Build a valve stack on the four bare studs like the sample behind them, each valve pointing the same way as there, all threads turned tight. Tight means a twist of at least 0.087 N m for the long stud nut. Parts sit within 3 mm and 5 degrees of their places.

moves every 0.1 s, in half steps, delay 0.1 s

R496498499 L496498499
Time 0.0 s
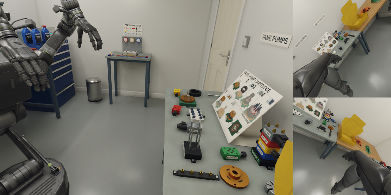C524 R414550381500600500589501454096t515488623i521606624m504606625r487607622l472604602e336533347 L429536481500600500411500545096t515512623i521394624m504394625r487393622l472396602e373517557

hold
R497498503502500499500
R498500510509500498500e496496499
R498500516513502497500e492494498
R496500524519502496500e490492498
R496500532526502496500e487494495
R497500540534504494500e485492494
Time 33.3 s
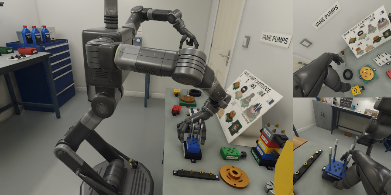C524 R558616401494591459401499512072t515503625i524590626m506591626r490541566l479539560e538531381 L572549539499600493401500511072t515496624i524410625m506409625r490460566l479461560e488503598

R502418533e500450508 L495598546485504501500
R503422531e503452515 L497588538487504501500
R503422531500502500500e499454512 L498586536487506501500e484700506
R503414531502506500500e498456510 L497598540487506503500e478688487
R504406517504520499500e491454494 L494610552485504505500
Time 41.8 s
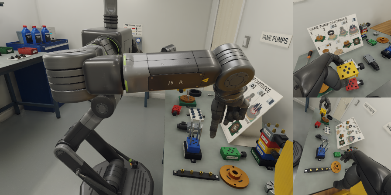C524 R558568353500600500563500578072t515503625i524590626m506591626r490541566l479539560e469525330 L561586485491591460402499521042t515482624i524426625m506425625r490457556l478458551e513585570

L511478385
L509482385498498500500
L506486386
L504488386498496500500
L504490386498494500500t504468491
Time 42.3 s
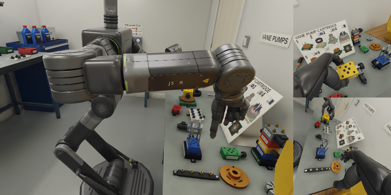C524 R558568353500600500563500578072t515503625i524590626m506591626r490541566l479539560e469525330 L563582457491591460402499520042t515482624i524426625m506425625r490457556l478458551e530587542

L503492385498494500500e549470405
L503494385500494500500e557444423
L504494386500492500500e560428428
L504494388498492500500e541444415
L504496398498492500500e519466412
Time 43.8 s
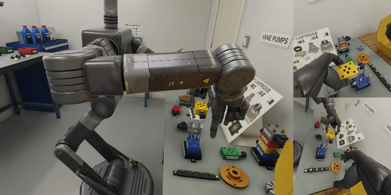C524 R559568353500600500563500578072t515503625i524590626m506591626r490541566l479539560e469525330 L565582414495591459401499510042t515483624i524426625m506426625r490457556l478458551e543571509

hold
hold
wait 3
L497494503
L497492505
hold
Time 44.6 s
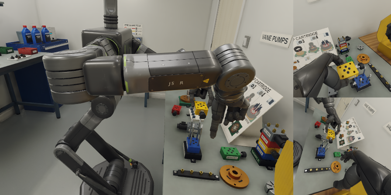C524 R559568353500600500563500578072t515503625i524590626m506591626r490541566l479539560e469525330 L565581414495591459401499510042t515483624i524426625m506426625r490457556l478458551e544570509

hold
hold
L494498492498500500500e502494492
L490498481e505486487
L482500463494502501500e509472478
L479500452492502500500e513460472
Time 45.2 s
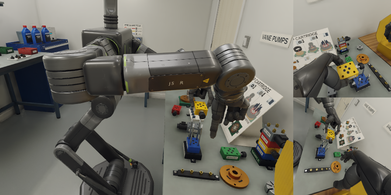C524 R559568353500600500563500578072t515503625i524590626m506591626r490541566l479539560e469525330 L564581412495591459401499511042t515483624i524426625m506426625r490457556l478458551e545567508

L476504445492502500500e510458467
L477504449492500500500e506464465
L484510465e504476476
L491514486e504486491
L498514500e504490499
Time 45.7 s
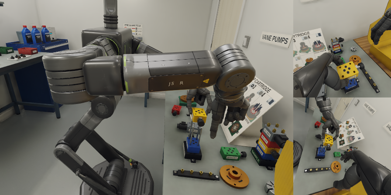C524 R558568353500600500563500578072t515503625i524590626m506591626r490541566l479539560e469525330 L559584400494589454401500511042t515483624i524426625m506426625r490457556l478458551e546560502

L499512504e505488503
L499508504e506486501
L499504504e504486499
Le502490499
hold
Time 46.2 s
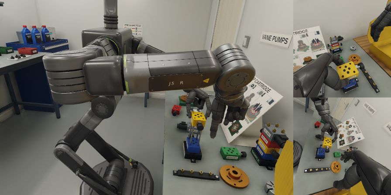C524 R559568353500600500563500578072t515503625i524590626m506591626r490541566l479539560e469525330 L559587400495589454401500511042t515483624i524426625m506426625r490457556l478458551e548558503

hold
L497498503
hold
L498504501e502494499
L498518501e504486499
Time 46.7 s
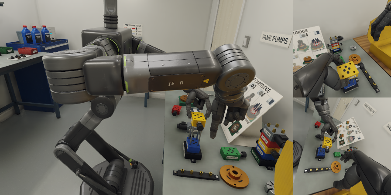C524 R559568353500600500563500578072t515503625i524590626m506591626r490541566l479539560e469525330 L559587400494589454401500511042t515483624i524426625m506426625r490457556l478458551e548557503

L499542504e502494500
L499564504e495518503
L499582504e483548502
L497588503
L497574503
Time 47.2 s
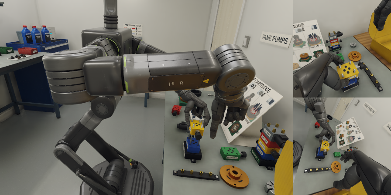C524 R559568353500600500563500578072t515503625i524590626m506591626r490541566l479539560e469525330 L559601400494589454401500511042t516483624i524426626m506426625r490457556l478458551e546563504

L497550503
L499526504
L499512504
L499506504
hold
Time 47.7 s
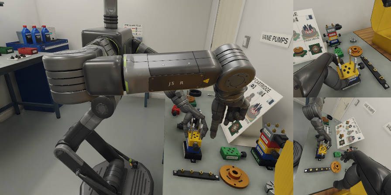C524 R559568353500600500563500578072t515503625i524590626m506591626r490541566l479539560e469525330 L559611400494588454401500511042t516483624i524426625m506426625r490457556l478458551e544568505

hold
L500496502
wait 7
Lt502470492m499514496
L500498502t501485498i499507499m500507499
L498500501t500501500i500499500m501500500
L497502503m500499500
Lt500501500i500498500m500498500
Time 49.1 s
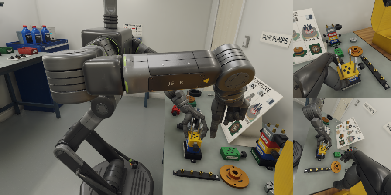C524 R558568353500600500563500578072t515503625i524590626m506591626r490541566l479539560e469525330 L559612400495588454401500511046t516485625i524424626m507424625r490457556l478458551e544568505

Lt500501500i500498500m500498500
Lt500503500i500497500m500497500
L500498502t500507500i500492500m500492500r500501502l500501501
Lt500511500i500488500m500487500r500502506l501502505
Lt499509500i500490500m500490500r500502504l500502504
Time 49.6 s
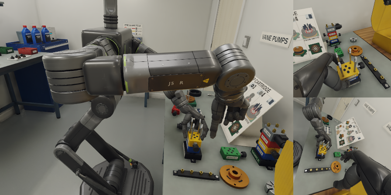C524 R558568353500600500563500578072t515503625i524590626m506591626r490541566l479539560e469525330 L559612400494588454401500511061t516492625i524415626m506415626r490458558l478459552e544568505

Lr500503504l501501506
Lr500502504
Ll501501504
Ll500500502
Lr500500502l500500501
Lr500499501
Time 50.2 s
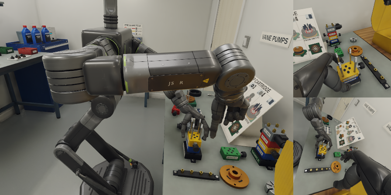C524 R558568353500600500563500578072t515503625i524590626m506591626r490541566l479539560e469525330 L559612400494588454401500511072t515497625i524410626m506410626r490461565l478461559e544568505

Lr500499501
L500496502r500499501
hold
L499490506
L500484510
L501466523500504500500
L501448537500510500500
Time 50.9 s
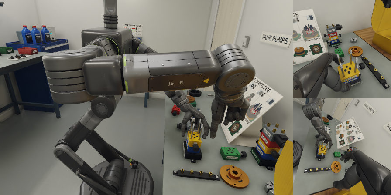C524 R558568353500600500563500578072t515503625i524590626m506591626r490541566l479539560e469525330 L559609402494589454401500512072t515497625i524410626m506410626r490460566l478461559e545567507

L503446550500526500500
L503464558502546499500e528458583
L500486560502560499500e524454588
L499500557504566499500
L498506553502568500500
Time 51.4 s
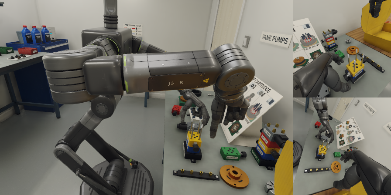C524 R559568353500600500563500578072t515503625i524590626m506591626r490541566l479539560e469525330 L559602414479590461412500547072t515497625i524410626m506410626r490460566l478461559e550558525

L498506551502568500500
L498506551502568499500
L500506551501568496500
L499506549501568496500
L496506550500568498500
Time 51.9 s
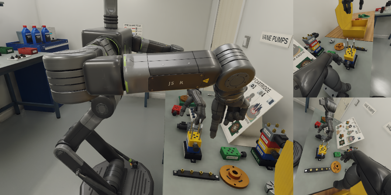C524 R559568353500600500563500578072t515503625i524590626m506591626r490541566l479539560e469525330 L558605427463591479450500587072t515497625i524410626m506410626r490460566l478461559e552549535

L494504550500568498500
L492506550499568498500
L492506550499570498500
L492508550499568496500
L492506550499568496500
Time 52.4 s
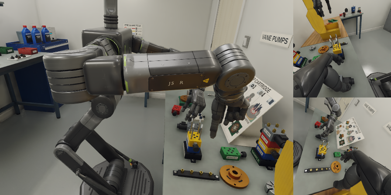C524 R559568353500600500563500578072t515503625i524590626m506591626r490541566l479539560e469525330 L557607439459591501503500600072t515497625i524410626m506410626r490460566l478461559e550555534

L492508550499568496500
L492506550501568496500e504494464
L492506552499568496500e506490465
L492506552499568498500e504490468
L491508553499568498500e504494468
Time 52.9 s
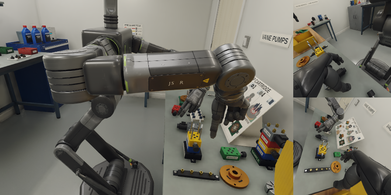C524 R559568353500600500563500578072t515503625i524590626m506591626r490541566l479539560e469525330 L556608451467593519551500586072t515497625i524410626m506410626r490460566l478461559e551555528

L492508552499568498500e503494470
L490508551499568498500e502492476
L489508553499568498500
L491506553497566497500
L491506553496566499500
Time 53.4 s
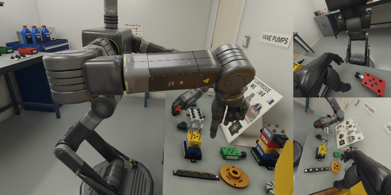C524 R559568353500600500563500578072t515503625i524590626m506591626r490541566l479539560e469525330 L555611465486594532592500540072t515497625i524410626m506410626r490460566l478461559e551554523

L491506553496568499500
L489506553498568500500e506476499
L489508555498566500500e509464504
L491506553498562500500e509460506
L493506548498556501500e506462508
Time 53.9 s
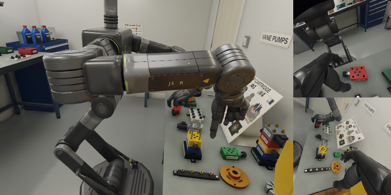C524 R559568353500600500563500578072t515503625i524590626m506591626r490541566l479539560e469525330 L554613477505595532599500486072t515497625i524410626m506410626r490460566l478461559e553548524

L494504535498544501500e505472505
L494502525498530501500
L496500516500516500500
hold
hold
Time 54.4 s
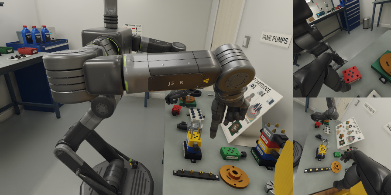C524 R559568353500600500563500578072t515503625i524590626m506591626r490541566l479539560e469525330 L553614482511595529593500463072t515497625i524410626m506410626r490460566l478461559e553545526

hold
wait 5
L499508504t500497500i500502500m500503500
L502518509498500500500t500496500i500504500m500505500
L503534513t500496500
L506542516t500499500i500499500m500501500
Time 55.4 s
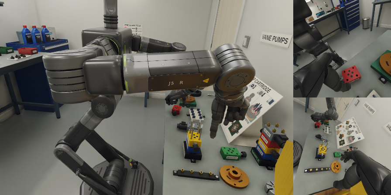C524 R559568353500600500563500578072t515503625i524590626m506591626r490541566l479539560e469525330 L554616483511595529593500463066t515494625i524413626m506414626r490460566l478461559e553547526

L505546515t500497500i500501500m500501500r500500499l500500499
L503538513t500499500i500500499r499500500l501500500
L502526511t500498500i500502500m500502500r500500499l501500499
L501516506m500500499r500500501l500500501
Li500501500m500499500
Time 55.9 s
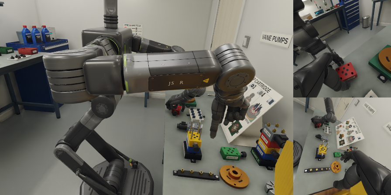C524 R559568353500600500563500578072t515503625i524590626m506591626r490541566l479539560e469525330 L555625486511595529593500463062t515492625i524414625m506415626r490460565l479461559e552551526

Lm500499500
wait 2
Lt500496500i500506500m500505500
hold
Lt500496500i500505500m500505500
Lt500496500i500505500m500505500
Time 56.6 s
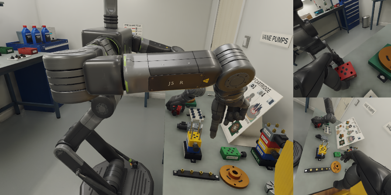C524 R559568353500600500563500578072t515503625i524590626m506591626r490541566l479539560e469525330 L555626486511595529593500463054t515488625i524420625m506419625r490460566l478461560e552551526

Lt500496500i500505500m500505500
Lt500496500i500505500m500505500
Lt500501500i500505500m500505500
Li500499500m500505500
Lt500493499i500502500m500503499r500500499
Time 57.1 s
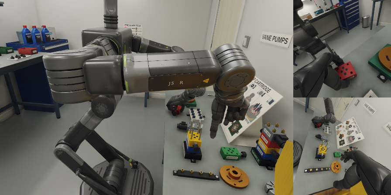C524 R559568353500600500563500578072t515503625i524590626m506591626r490541566l479539560e469525330 L555626486511595529593500463046t515487625i524426625m506426626r490460566l478461560e552551526

Lt501479497i499508499m500506498r500500497l501500498
Lt502468493i498514497m500511496
Lt503468491i498515496m499514495r500500497l501500497
Lt503467491i498517496m499517495r500500497
Lr500500497l501500497
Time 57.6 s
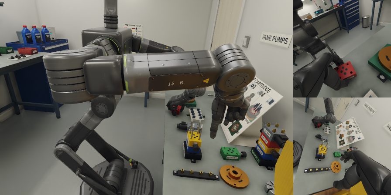C524 R559568353500600500563500578072t515503625i524590626m506591626r490541566l479539560e469525330 L555626486511595529593500463042t515483624i523426625m506426625r490460562l479461557e552551526

Li499517496r500500497
Lr500500497l500500498
Ll500500498
Lr500499497l500500498
hold
Ll500499498
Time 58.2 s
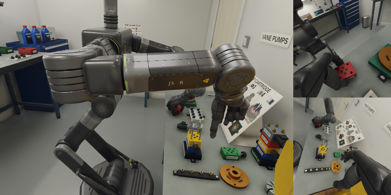C524 R559568353500600500563500578072t515503625i524590626m506591626r490541566l479539560e469525330 L555626486511595529593500463042t515483624i524426625m506426625r490460558l479460553e552551526

hold
L500496502r499499499
L500486502
L498472501r500498499l500499499
L499446494500490500500e507468506
L500426484500476500500e507462504
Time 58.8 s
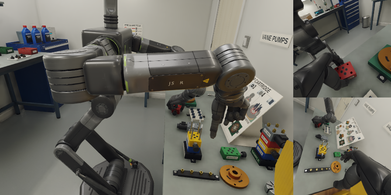C524 R559568353500600500563500578072t515503625i524590626m506591626r490541566l479539560e469525330 L555623486511595529593500464042t515483624i524426625m506426626r490458556l478459551e552549527

L505430468500458500500e504472499
L506448458500444500500e501490494
L509466453500436500500e502496490
L509472453498434500500
L507474452498434500500
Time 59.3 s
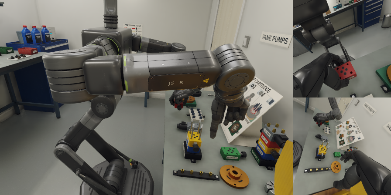C524 R559568353500600500563500578072t515503625i524590626m506591626r490541566l479539560e469525330 L556611477499595531600500503042t515483624i524426625m506426626r490457556l478459551e553545527

L507474454498434500500
L507474454500434500500
L507474454500434500500e498496516
L507474452500434500500e500490518
L507474452498434500500e498492524
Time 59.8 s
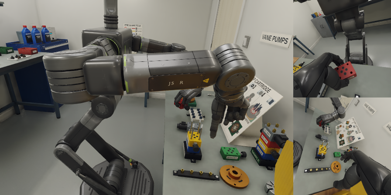C524 R559568353500600500563500578072t515503625i524590626m506591626r490541566l479539560e469525330 L558605465483595526583500555042t515483624i524426625m506426626r490457556l478459551e553545530

L507474454498434500500e497494530
L506474456498434500500e496492532
L506474456500434500500e496486532
L507474454500434500500e497482530
L507472454500434500500e497478528
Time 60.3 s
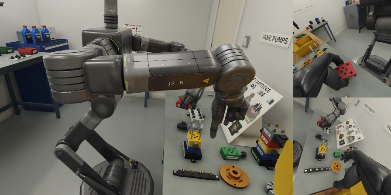C524 R559568353500600500563500578072t515503625i524590626m506591626r490541566l479539560e469525330 L559600453472595513542500591042t515483624i524426625m506426626r490457556l478459551e553543537

L504474456498434500500e498474526
L504474456498434500500e499464520
L502474455498432500500e502452511
L504472456500432500500e502438499
L504472456500434500500e503424486
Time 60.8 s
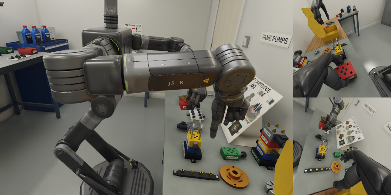C524 R559568353500600500563500578072t515503625i524590626m506591626r490541566l479539560e469525330 L561595441470595496488500599042t515483624i524426625m506426626r490457556l478459551e553533541

L502472457498438500500e503414472
L501478459498442500500e500408459
L501476461500444502500e497422454
L501476463500446502500e500460459
L500480465500444502500
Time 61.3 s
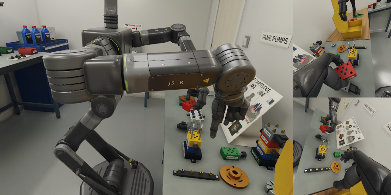C524 R559568353500600500563500578072t515503625i524590626m506591626r490541566l479539560e469525330 L562590430475595482443500582042t515483624i524426625m506426626r490457556l478459551e553516532

L503472460498440500500
L504474456498434500500
L501474453500432500500e501500426
L501472453500434500500e496490415
L502474457500440500500
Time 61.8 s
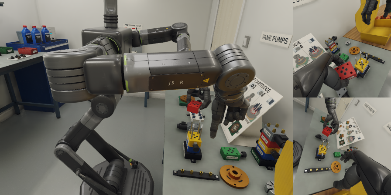C524 R559568353500600500563500578072t515503625i524590626m506591626r490541566l479539560e469525330 L563585421485595473413500549042t515483624i524426625m506426626r490457556l478459551e553517522

L502478466498450500500e493508426
L499484477498462500500e496520448
L499490487500476500500e498520467
hold
hold
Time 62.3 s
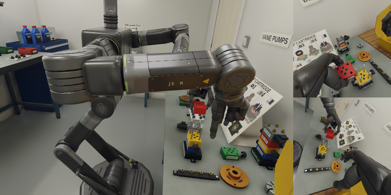C524 R559568353500600500563500578072t515503625i524590626m506591626r490541566l479539560e469526330 L564581412497595469401500512042t515483624i524426625m506426626r490457556l478459551e552518507

hold
hold
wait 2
Le500510498
hold
hold
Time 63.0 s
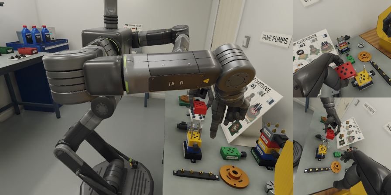C524 R559568353500600500563500578072t515503625i524590626m506591626r490541566l479539560e469525330 L564582412497595469401500512042t515483624i524426625m506426626r490457556l478459551e552520507

hold
L496496491e499518485
L491496479e499530477
L485498461500500498500e495544460
L481500450500498498500e490552446
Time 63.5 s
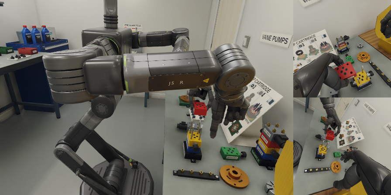C524 R559568353500600500563500578072t515503625i524590626m506591626r490541566l479539560e469526330 L563582409497595470401501512042t515483624i524426625m506426626r490457556l478459551e552525504

L477502441e484556437
L478508445500498498500e481552440
L484510463e485544459
L492514484499500498500e491536479
L498514500e496534493
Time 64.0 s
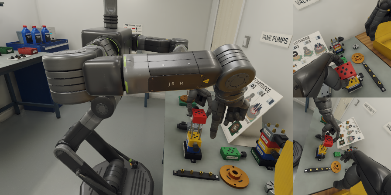C524 R558568352500600501563500578072t515503625i524590626m506591626r490541566l479539560e469525330 L559584397498595470401502511042t515483625i524426625m506426626r490457556l478459551e549536494

L499512504e497524495
L499508504e497518495
L500506502e497508495
L500502502
hold
